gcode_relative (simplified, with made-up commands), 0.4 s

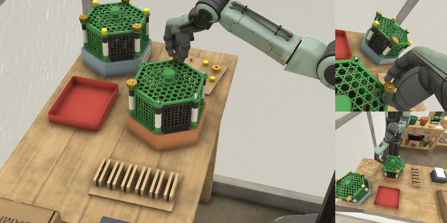R 280 -527 186, 1 -2 -100, -15 -99 2, 20, tips 20 37 148, 31 76 149, 7 76 149, -13 52 68. Camera 1018 432 1038, -44 -60 -67, -82 57 3

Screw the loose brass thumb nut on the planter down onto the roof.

G91 G1 X0.4 Y-0.1 Z-0.4 A0.4 B0.0 C-31.7 S4.4
M100 (index) -0.8 -1.3 0.0
